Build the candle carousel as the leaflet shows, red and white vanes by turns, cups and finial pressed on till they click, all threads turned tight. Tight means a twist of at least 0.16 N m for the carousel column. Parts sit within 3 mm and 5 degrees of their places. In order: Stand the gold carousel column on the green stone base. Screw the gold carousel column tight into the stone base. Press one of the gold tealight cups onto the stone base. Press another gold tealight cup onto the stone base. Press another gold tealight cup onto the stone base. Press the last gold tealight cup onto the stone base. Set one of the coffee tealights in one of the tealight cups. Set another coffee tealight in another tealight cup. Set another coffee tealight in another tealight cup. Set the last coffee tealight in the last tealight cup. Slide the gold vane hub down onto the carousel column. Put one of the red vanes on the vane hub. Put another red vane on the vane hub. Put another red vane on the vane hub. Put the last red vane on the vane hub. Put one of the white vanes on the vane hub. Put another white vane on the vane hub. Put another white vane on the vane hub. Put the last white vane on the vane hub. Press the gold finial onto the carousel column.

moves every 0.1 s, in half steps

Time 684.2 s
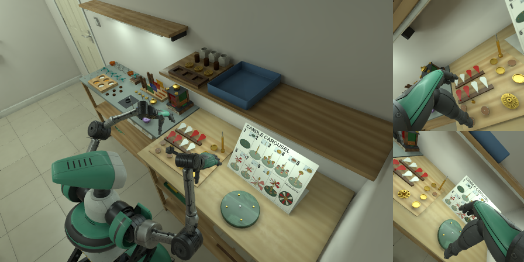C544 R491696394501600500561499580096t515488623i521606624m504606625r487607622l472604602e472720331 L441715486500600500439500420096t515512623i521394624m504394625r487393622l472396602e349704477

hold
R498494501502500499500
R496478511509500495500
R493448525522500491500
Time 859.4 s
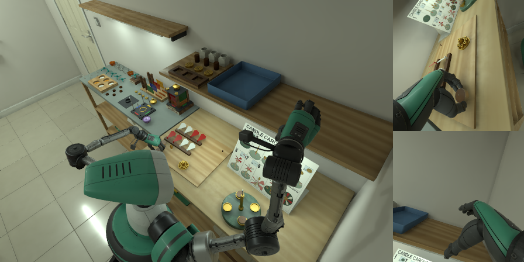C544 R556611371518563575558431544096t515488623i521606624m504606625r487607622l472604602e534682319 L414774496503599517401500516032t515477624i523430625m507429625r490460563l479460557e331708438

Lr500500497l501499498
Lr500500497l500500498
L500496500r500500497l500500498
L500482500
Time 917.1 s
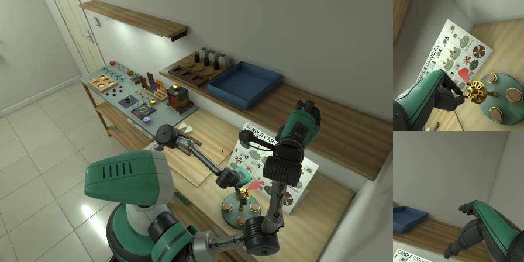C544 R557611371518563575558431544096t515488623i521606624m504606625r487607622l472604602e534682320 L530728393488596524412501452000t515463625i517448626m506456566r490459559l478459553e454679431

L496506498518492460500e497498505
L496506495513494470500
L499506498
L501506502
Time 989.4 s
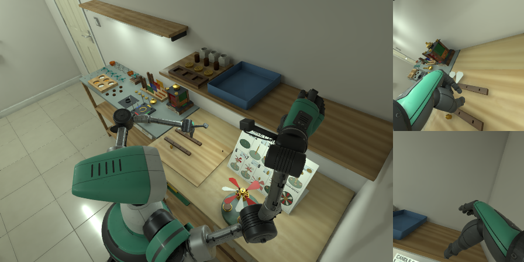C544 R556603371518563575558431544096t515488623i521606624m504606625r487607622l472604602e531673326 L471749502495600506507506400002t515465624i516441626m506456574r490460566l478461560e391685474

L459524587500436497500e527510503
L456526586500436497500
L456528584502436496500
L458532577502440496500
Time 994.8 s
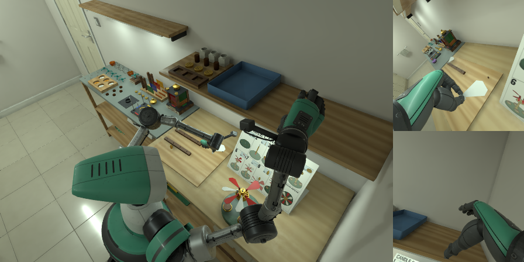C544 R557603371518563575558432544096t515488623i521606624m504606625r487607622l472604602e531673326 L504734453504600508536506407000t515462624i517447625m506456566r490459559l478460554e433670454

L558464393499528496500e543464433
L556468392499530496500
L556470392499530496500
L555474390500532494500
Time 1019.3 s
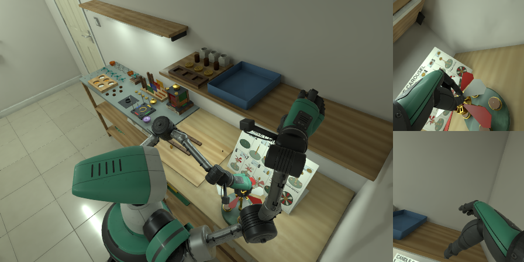C544 R557603371518563575558431544096t515488623i521606624m504606625r487607622l472604602e531673326 L533731382510599507401510490000t515462624i516446625m507456568r490459560l478459555e448676442

hold
hold
L500502500503500503500
L500504497505502503500
L497504497504510502500
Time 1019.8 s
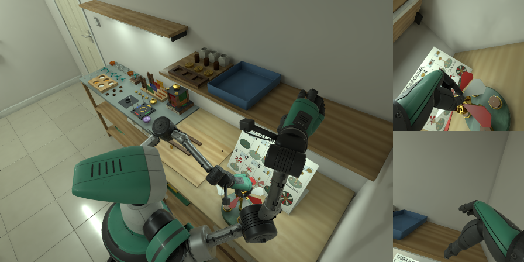C544 R557603371518563575558432544096t515488623i521606624m504606625r487607622l472604602e531673326 L533731382508599509401509492000t515462624i516446625m507456568r490459560l478459555e449676441

L494502500503520500500
L493500501503526500500
L493498501502524499500
L497500500502510499500
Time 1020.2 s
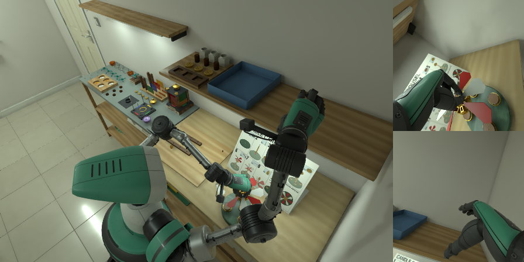C544 R556603371518563575558432544096t515488623i521606624m504606625r487607622l472604602e531673326 L532731382510599509401509508000t516462624i516446625m507456568r490459560l478459555e447678445

L502500499503496500500e502490490
L502502496503490500500
L500502497503490500500
hold
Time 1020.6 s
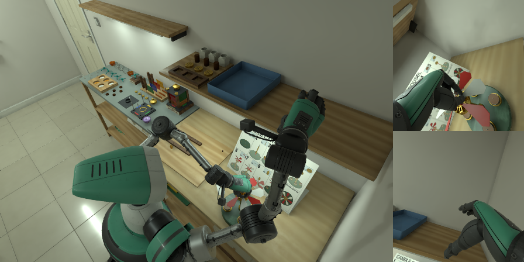C544 R557603371518563575558431544096t515488623i521606624m504606625r487607622l472604602e531673326 L532732381509599512400509502000t516462624i516446625m507456568r490459560l478459555e448676443

hold
L501498502
hold
hold
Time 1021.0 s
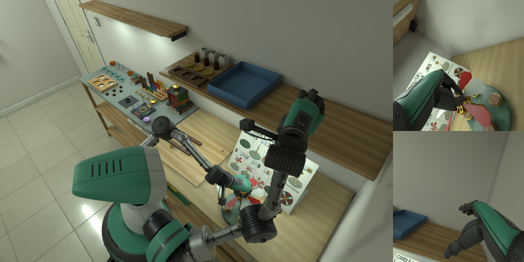C544 R556603371518563575558432544096t515488623i521606624m504606625r487607622l472604602e531673326 L532732382509599512400509502000t516462624i516446625m507456568r490459560l478459555e448676442

hold
hold
hold
L499502498504498499500t500498499i500502499
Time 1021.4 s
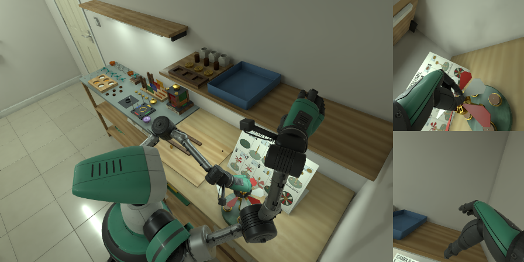C544 R556603371518563575558431544096t515488623i521606624m504606625r487607622l472604602e531673326 L532732382509599512400509502000t516462624i516446625m507456568r490459560l478459555e448676442

L497502497506498498500t499500500i500501500
L497500497504500499500t500501500i500499500
Lt501502500i500498500
L499498496t501502500i500497500
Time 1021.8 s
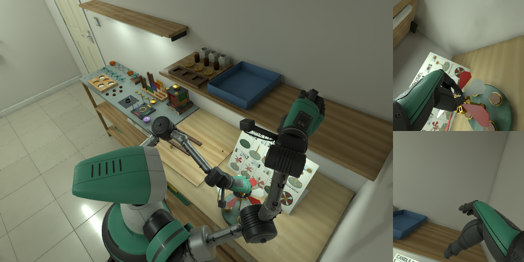C544 R556603371518563575558431544096t515488623i521606624m504606625r487607622l472604602e531673326 L532732381510598515400510502000t516464624i516445625m507456568r490459560l478459555e449675441

L500496494t500503500i499497500
L500492494t499504500i499495500m500500502r500500502l500500502
L499486496m500501503r500501503l501501503
L497480503498498501500i500496500m500501504r500501504l501502503
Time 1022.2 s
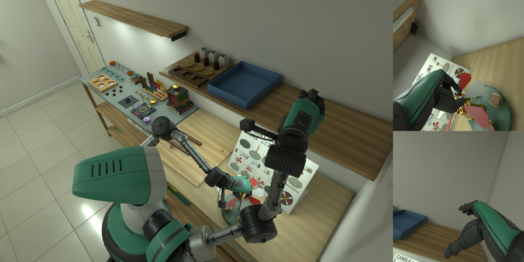C544 R557603371518563575558432544096t515488623i521606624m504606625r487607622l472604602e531673326 L532730380510598515400510502004t515468624i516440625m507457570r490460563l479460557e449675440

L495474512497496503500i500498500m500501503l501501503
L483472539490490506500m500500502r500500502l500500502
L472476568481482509500m500499502e457496551
L463488597474472512500r500500501
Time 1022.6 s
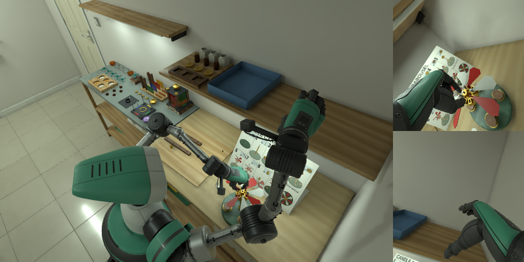C544 R557603371518563575558431544096t515488623i521606624m504606625r487607622l472604602e531673326 L528725390504600505401505491005t515468624i516439625m507457573r490460565l479461559e444674447

L459502614468466515500
L459528616461462513500
L462548611457460511500e424552575
L464568601457462509500e424560565
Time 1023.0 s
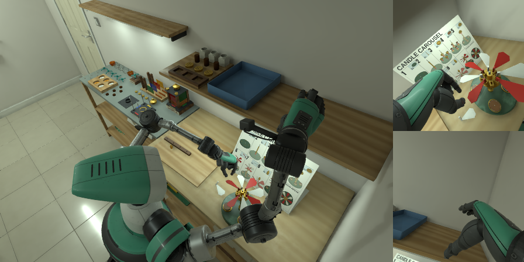C544 R557603371518563575558432544096t515488623i521606624m504606625r487607622l472604602e531673326 L519732413498597476407489464005t515468624i516439625m507456574r490460566l479461559e428682463

L462582590458464507500e421566556
L458594580460468503500e421570546
L458594574465472499500e417562536
L455600567468474497500
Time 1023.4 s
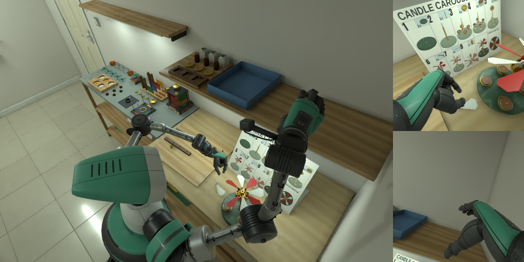C544 R556603371518563575558432544096t515488623i521606624m504606625r487607622l472604602e531673326 L511751429505586450418475449005t515468624i516439625m507456574r490460566l479461559e411696474

L454594557470476497500
L461582537476482497500
L473568518483486496500
L489548499489490496500
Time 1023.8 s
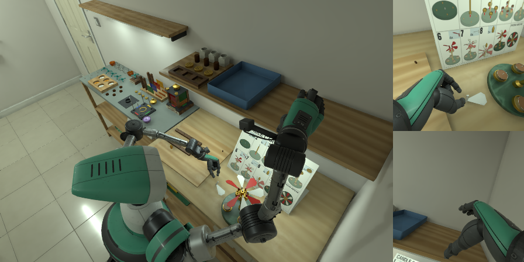C544 R556603371518563575558431544096t515488623i521606624m504606625r487607622l472604602e531673326 L504768435515577437424468443005t515468624i516439625m507456574r490460566l479461559e397707476

L498528489
L501512489
hold
hold
hold
